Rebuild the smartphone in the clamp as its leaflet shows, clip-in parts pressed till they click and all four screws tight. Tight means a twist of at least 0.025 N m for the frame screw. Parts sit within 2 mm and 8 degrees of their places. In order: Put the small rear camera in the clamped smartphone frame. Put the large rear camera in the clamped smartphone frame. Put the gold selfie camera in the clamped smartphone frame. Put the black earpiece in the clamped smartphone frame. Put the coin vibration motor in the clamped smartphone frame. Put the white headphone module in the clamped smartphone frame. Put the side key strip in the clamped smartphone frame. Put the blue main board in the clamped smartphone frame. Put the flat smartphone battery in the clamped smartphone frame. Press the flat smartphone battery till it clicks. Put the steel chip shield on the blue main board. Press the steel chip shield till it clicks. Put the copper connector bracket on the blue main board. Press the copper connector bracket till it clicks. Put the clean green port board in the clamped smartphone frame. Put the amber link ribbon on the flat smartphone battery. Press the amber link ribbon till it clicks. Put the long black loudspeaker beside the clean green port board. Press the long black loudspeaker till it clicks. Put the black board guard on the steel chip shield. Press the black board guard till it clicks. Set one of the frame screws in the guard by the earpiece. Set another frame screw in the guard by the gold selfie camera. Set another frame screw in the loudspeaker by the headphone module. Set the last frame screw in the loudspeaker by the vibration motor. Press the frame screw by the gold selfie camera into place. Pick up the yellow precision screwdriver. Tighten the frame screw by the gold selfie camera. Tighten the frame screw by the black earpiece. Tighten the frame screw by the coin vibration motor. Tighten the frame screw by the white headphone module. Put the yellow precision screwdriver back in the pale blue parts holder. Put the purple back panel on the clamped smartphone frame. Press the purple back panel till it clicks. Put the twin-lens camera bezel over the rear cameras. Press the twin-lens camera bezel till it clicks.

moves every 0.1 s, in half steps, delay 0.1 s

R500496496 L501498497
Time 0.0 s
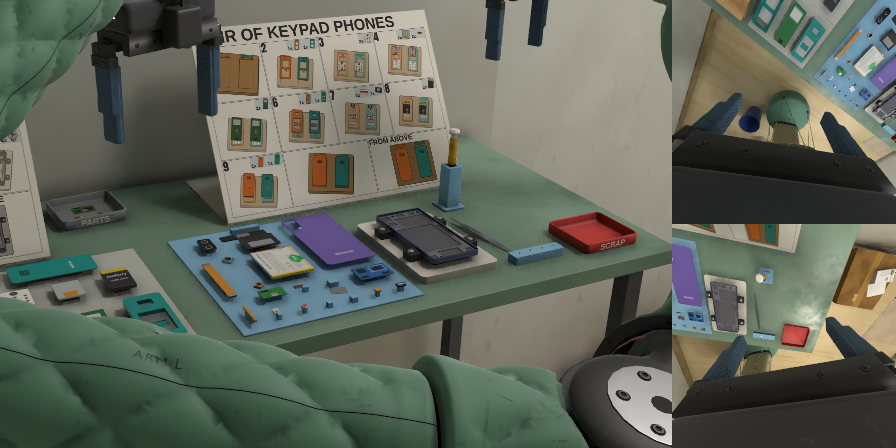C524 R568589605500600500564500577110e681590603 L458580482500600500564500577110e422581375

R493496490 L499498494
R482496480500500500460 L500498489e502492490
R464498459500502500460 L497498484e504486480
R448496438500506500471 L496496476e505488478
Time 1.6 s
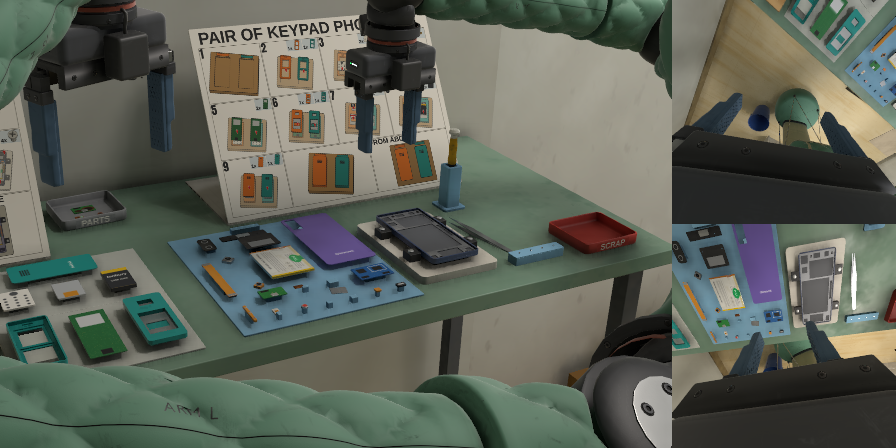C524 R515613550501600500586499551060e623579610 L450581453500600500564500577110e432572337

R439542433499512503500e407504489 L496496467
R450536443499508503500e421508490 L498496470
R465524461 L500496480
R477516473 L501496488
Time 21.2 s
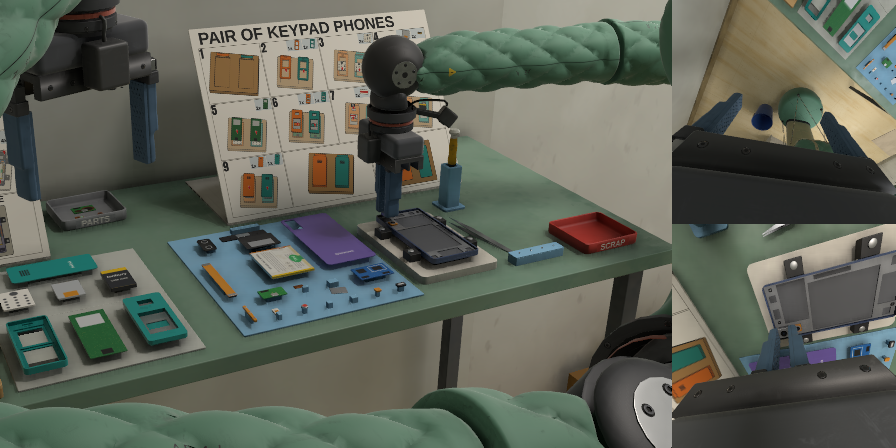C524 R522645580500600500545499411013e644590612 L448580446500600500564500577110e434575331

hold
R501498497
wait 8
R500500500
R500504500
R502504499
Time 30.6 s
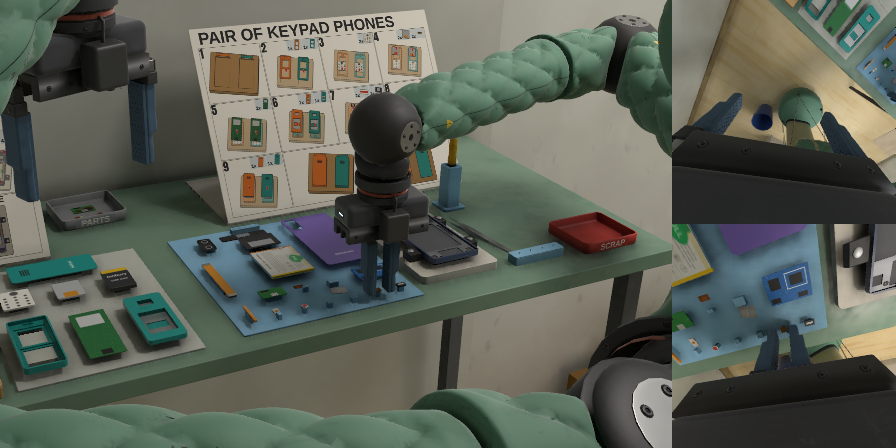C524 R517650529501600500591499540016e612591611 L448580446500600500564500577110e434575331

hold
R502496499500502500491
hold
hold
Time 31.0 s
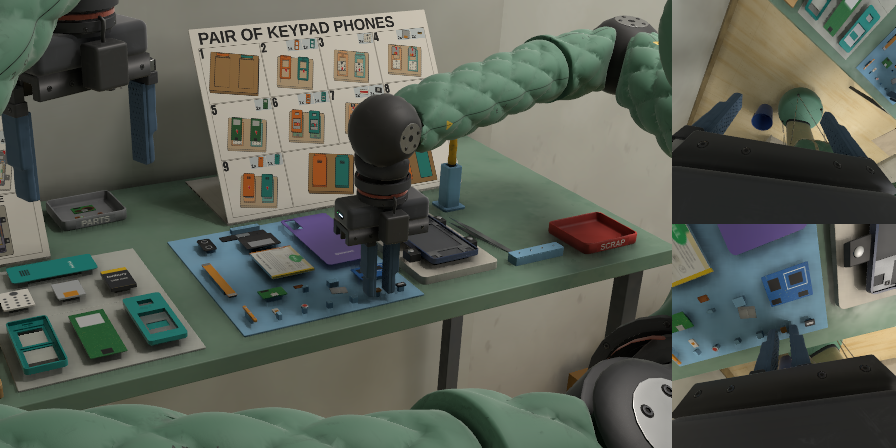C524 R517650529501600500592499540008e612591611 L448580446500600500564500577110e434575331

hold
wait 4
R503498501
hold
R504498500
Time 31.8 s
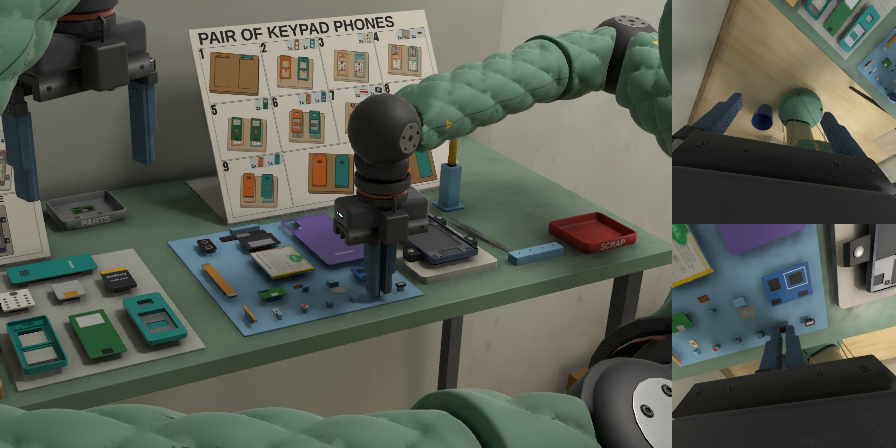C524 R517650529501600500592499540007e612591611 L448580446500600500564500577110e434575331

hold
hold
R503488501e497494499
R503474503e502486499
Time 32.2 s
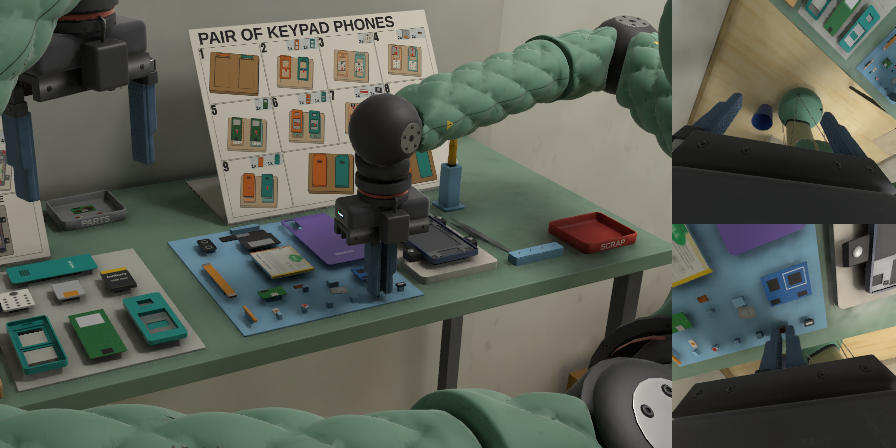C524 R517650529501600500592499540007e612590611 L448580446500600500564500577110e434575331

R507458515e513482499
R511448534500498500500
R519456566
R527476589500498500500
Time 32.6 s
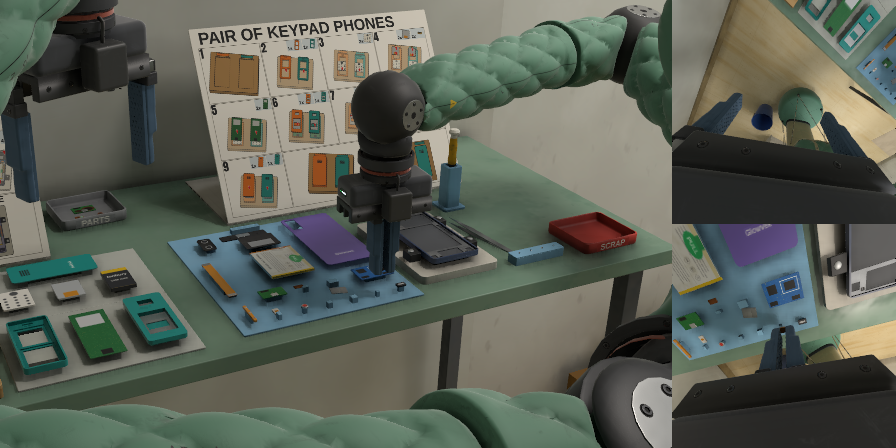C524 R519640537501600500591499541007e621586611 L448580446500600500564500577110e434575331

R529488603500496500500
R530494605500496500500e579518504
R529498603500496500500e575514501
R527498600e565516499
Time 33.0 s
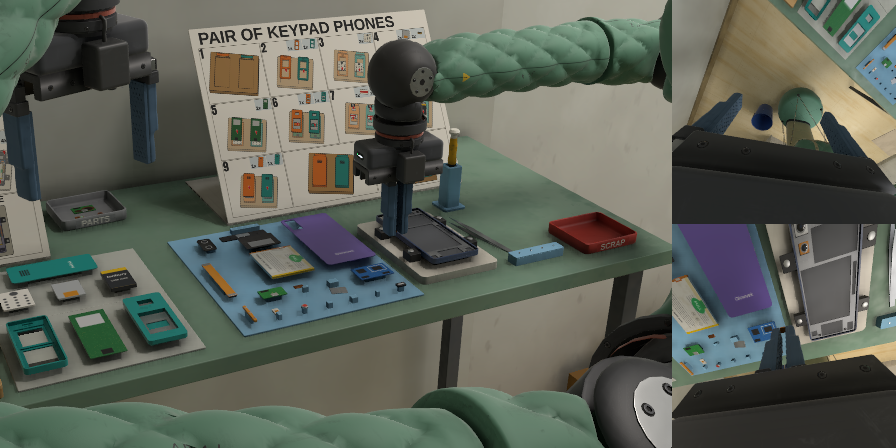C524 R525639559501600499590500543007e639590612 L448580446500600500564500577110e434575331

R528500601503496501500e563520498
R527504600e556516497
R523510580500498500500
R517514558
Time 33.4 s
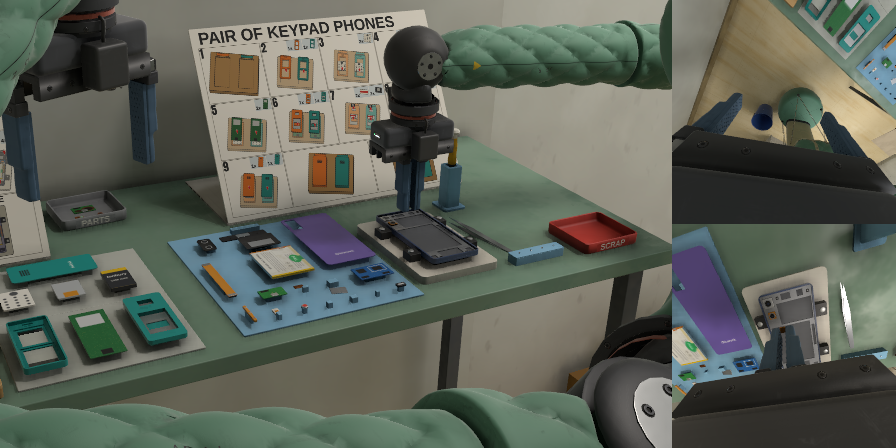C524 R530640578500600500589500545007e653593611 L448580446500600500564500577110e434575331

R511516534
R505516515
R502512505
R503508501
